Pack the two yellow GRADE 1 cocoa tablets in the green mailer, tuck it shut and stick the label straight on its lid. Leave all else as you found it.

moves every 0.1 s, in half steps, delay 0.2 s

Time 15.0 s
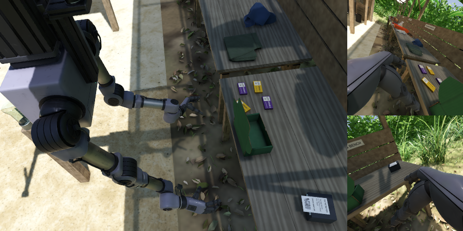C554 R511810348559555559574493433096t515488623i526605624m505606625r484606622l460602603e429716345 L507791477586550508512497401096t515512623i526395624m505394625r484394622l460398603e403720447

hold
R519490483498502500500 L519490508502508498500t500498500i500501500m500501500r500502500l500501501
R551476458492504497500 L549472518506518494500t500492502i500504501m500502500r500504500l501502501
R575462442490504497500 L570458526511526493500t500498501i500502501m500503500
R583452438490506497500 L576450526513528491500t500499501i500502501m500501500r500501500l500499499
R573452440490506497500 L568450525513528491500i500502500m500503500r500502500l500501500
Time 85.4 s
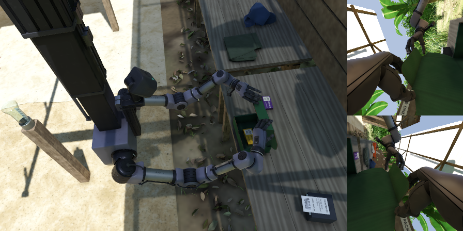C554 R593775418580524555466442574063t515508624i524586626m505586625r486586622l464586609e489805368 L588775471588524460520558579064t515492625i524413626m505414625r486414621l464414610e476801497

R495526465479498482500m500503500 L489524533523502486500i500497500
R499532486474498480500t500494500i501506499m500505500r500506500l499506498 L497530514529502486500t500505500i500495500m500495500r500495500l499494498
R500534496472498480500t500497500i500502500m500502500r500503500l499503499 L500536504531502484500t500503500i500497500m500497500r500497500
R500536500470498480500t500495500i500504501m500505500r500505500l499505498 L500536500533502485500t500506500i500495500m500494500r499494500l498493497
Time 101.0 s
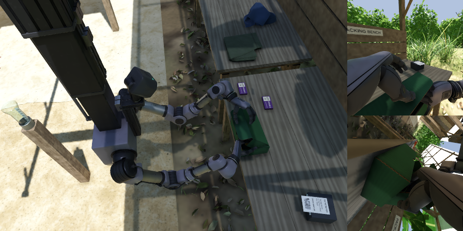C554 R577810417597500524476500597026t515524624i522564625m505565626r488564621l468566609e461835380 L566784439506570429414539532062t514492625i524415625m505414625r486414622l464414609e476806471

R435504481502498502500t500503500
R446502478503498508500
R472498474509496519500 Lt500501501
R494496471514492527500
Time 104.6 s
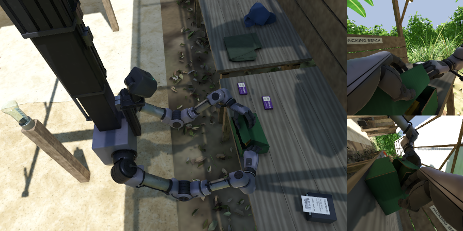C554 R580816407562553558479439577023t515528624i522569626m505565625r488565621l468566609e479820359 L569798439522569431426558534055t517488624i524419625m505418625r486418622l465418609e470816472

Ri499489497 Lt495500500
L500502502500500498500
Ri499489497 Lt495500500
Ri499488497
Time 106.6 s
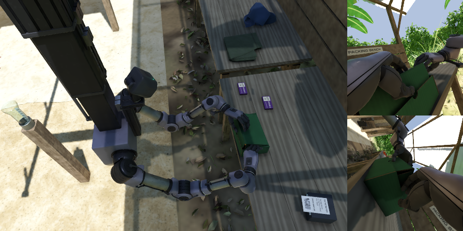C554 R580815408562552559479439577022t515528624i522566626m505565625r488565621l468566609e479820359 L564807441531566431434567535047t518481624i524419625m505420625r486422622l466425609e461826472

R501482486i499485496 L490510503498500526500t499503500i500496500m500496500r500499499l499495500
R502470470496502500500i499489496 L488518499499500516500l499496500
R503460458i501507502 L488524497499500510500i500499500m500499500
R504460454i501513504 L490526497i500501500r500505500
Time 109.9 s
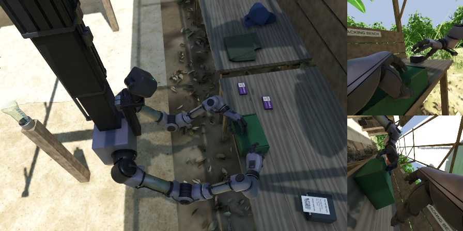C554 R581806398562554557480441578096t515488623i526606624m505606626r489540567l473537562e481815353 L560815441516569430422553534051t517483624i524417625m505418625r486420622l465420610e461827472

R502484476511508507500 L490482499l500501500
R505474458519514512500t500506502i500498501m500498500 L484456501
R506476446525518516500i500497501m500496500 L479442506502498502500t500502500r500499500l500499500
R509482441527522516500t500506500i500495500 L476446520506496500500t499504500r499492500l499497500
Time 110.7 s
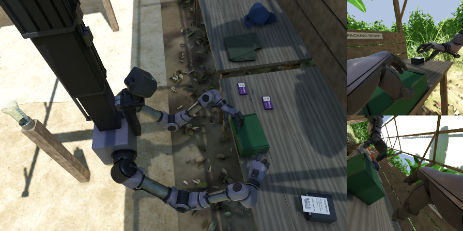C554 R583800383565550558504422563086t515496625i525596627m505600625r489540566l473538560e476818341 L553803447518573434420550533055t516487624i524417625m505418625r486418622l464417609e461827474

R509486441529522514500t500505500i499494499m500494500 L452486572518488497500
R509486441529522514500t500507500i499492499m500493500 L452486574518488495500
R509486439529524516500t499504500i500496500m500495500 L452486574520488496500
R511486441527522516500t499505500i499495500m500494500 L452486572520490498500
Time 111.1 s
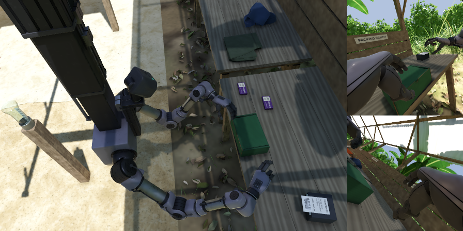C554 R585797372568546557520414546077t516501625i525591625m505593625r489540566l473538560e472819335 L545799460525579444419548533057t515489624i524417625m505417625r486418621l464417609e458829481

R511486439527522516500t500504500i499494500m500495500 L452486572518490497500
R511486441529522516500t500506500m500494500 L452486574518488497500
R509486441529524516500t500508500i500495500m500495500 L452486574520488498500
R509486442527522516500t500510500i500495500m500494500 L452488572518488497500
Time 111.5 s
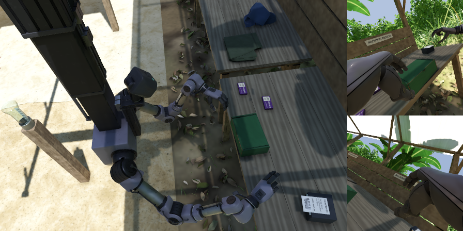C554 R587794359571543556537410524063t515507625i524584625m505586625r489540566l473538560e468819330 L535797476531585458417546532057t515489624i524417625m505417625r486418621l464417609e453831495

R511486441527522516500t500510500i500495500m500495500 L454488573518488495500
R511486439529524516500t500509500i499494500m500494500 L454486575520488496500
R509486441529524516500t500503500m500492500 L452486572518488497500
R508486446525520514500t500503500i500495500m500495500 L457488567516490497500
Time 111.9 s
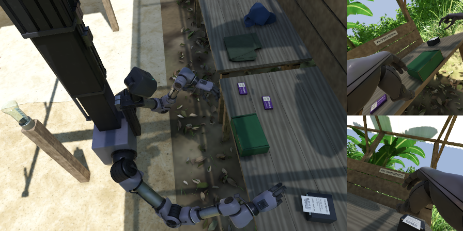C554 R589790346574541553549413499046t515517625i523577625m505579625r489540566l473538560e466820327 L525794492537589473416544531057t515489624i524417625m505417625r486418621l464417609e443830515

R506492470513512509500t500503500i500495500m500495500 L475494538510494499500
R503498490504506502500t500502500i500499500m500499500
R504498496t500500499i500500501
Rt500500499i500501500m500499500
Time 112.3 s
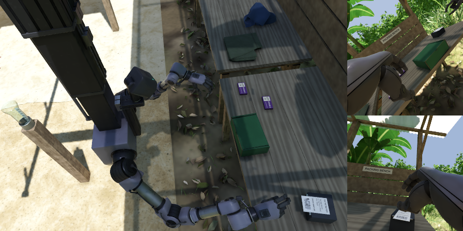C554 R590788336577540550556420478034t515522625i523571625m505572625r489540566l473538560e466820327 L517792505540591486414542530057t515489624i524417625m505417625r486418621l464417609e428821537

Rt500505499i500497499m500497499 L500500502
Rt500501500i500498499m500498500
R500502502i500498500
R502502500t500504500i500496500m500498500r500500498l500500498
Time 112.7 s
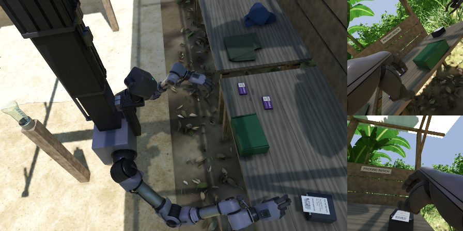C554 R591788336578540549555420477031t515524624i523570625m505570625r489540566l473538560e466820328 L517792505540591486414542530057t515489624i524417625m505417625r486418621l464417609e429821537

Rt500500501i500500501m500499500r500499500l500499500
Ri500502500m500501500r500500501l500500501
Ri500502500m500501500l500500501
Rt500499500
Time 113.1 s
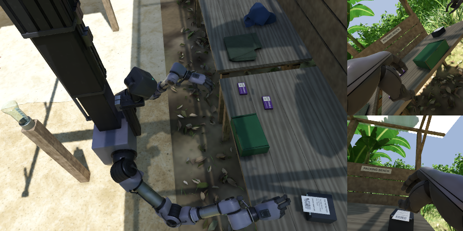C554 R591788336578540549555420477029t515525625i522569625m505569625r489540566l473537560e466820328 L518792505540591486414542530057t515489624i524417625m505417625r486418621l464417609e429821537

B499495504
B498484512
R498500498 B496469523
B495454533
B494445540
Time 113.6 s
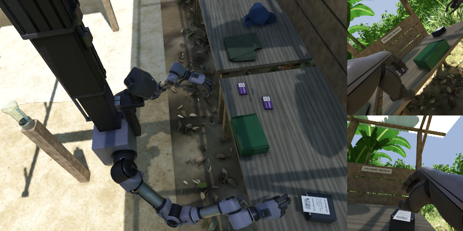C554 R592788337577540550556420478029t515525625i522569625m505569625r489540566l473537560e467820326 L516791505540591487414542528057t515489624i524417625m505417625r486418621l464417609e427821535

B494440544
R502500502 B494438546
B494441543
B494450537
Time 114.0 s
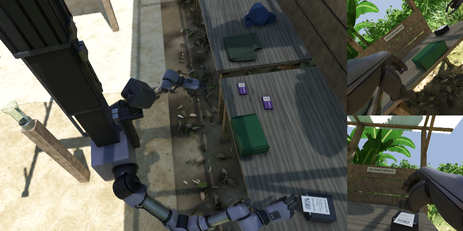C554 R600788336571540558558420484029t515525625i522569625m505569625r489540566l473537560e477820313 L507792495541591491411542519057t515489624i524417625m505417625r486418621l464417609e415821516

B496462528
B498477518
B499491507
hold
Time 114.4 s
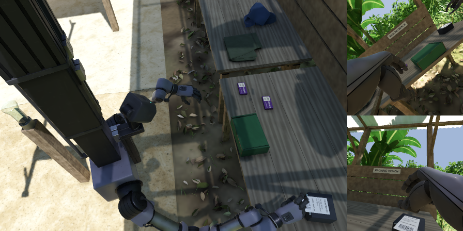C554 R610788337564540566559420491029t515525625i522569625m505569625r489540566l473537560e491820300 L498792484542591496410542508057t515489624i524417625m505417625r486418621l464417609e404821493

hold
hold
hold
hold
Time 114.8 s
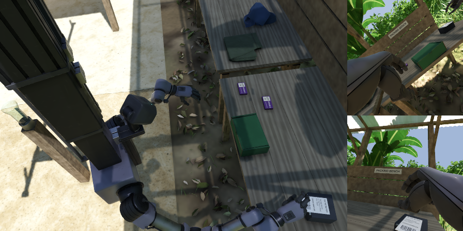C554 R610788338563540566559420491029t515525625i522569625m505569625r489540566l473537560e491820300 L498792484542591497410542508057t515489624i524417625m505417625r486418621l464417609e404821493

hold
R500506500500500502500
R510536499501500510500t500498500i500502500m500502500
R520570496503500518500m500501500
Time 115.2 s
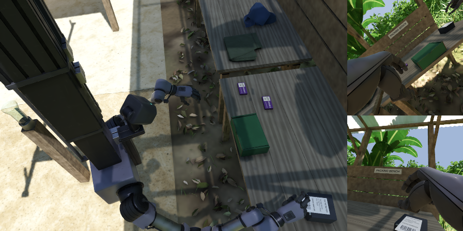C554 R610788338563540566559420491029t515525625i522569625m505569625r489540566l473537560e491820300 L498792484542591497410542508057t515489624i524417625m505417625r486418621l464417609e404821493

R526588496504500522500t500497500i500503500m500503500
R526590496504502524500t500499500i500501500m500501500
R528580496502502522500t500497500i500503500m500503500
R533568495500502520500
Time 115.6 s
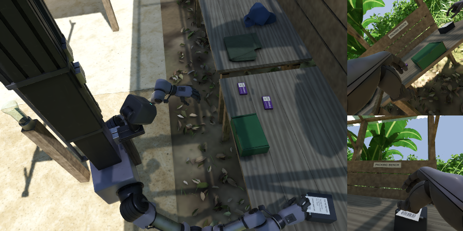C554 R613800337559545567568427490033t515523625i523571625m505571625r489540566l473537560e491821302 L498792484542591497410542508057t515489624i524417625m505417625r486418621l464417609e404821493

R541538493501500512500
R549518492
R551502490
R547500492t500503500i500499500m500499500
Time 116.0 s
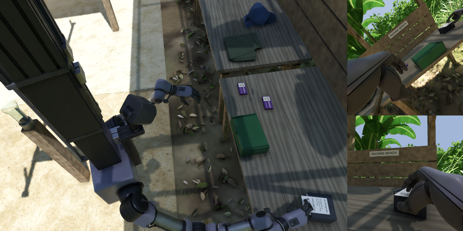C554 R621815336552552568577437488039t515520625i523574625m505574625r489540566l473537560e498814307 L498792484542591497410542508057t515489624i524417625m505417625r486418621l464417609e404821493

R526500496
Rt501508499i500497500m500497500r500500498l500500499
R494502500t500503500r500500499l500501500
R492500501t500504500i500495500m500495500l500500501
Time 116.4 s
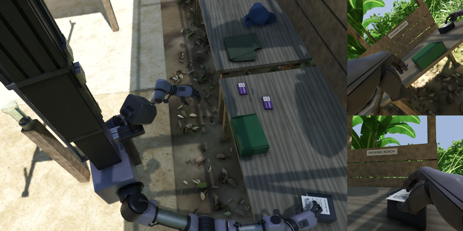C554 R629815335552552568577437489035t515523625i523573625m505573625r489540566l473537560e504805310 L498792484542591497410542508057t515489624i524417625m505417625r486418621l464417609e404821493

R494498502t500503500i500495500m500495500r500500501l500500501
R496496502t500504500i500495500m500495500
R494498502t500504500i500495500m500495500
R492498501t500504500i500495500m500495500
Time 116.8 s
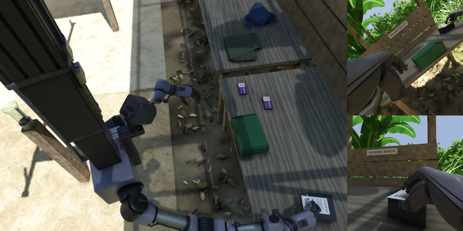C554 R628815335552552568577437489026t515527624i522568625m505568625r489540565l473538560e503807309 L498792484542591497410542508057t515489624i524417625m505417625r486418621l464417609e404821493

R492496501t500503500i500495500m500495500
R492496499t500504500i500495500m500495500
R492498499t500504500i500495500m500495500
R494500500t500504500i500495500m500496500
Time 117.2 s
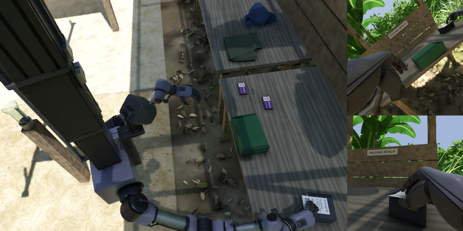C554 R626814336552552568577437489015t515532624i522562625m505562625r489540566l473538560e502809309 L498792484542591497410542508057t515489624i524417625m505417625r486418621l464417609e404821493

R496500502t500501499i500499499m500499499l500500499
Rt500505498i500498499m500497498r500500498l500500498
Rt501507498i500498499m500496498r500500497l500500497
Rm500495498
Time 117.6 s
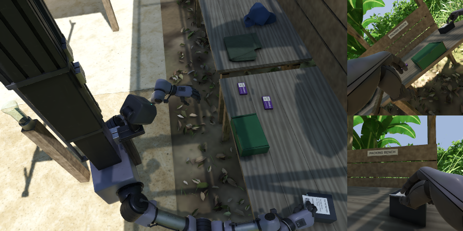C554 R625814336552552568577437489008t515536624i521557625m505559626r489540566l473538560e500811308 L498792484542591497410542508057t515489624i524417625m505417625r486418621l464417609e404821493

Rt501506498i500498499r500500497l500500498
Rt500506498i500498499m500493497r500500497l500500498
Rt500507497i500497499m500492496l500500498
Rt501508497i500496499m500491496r500500497l500500498
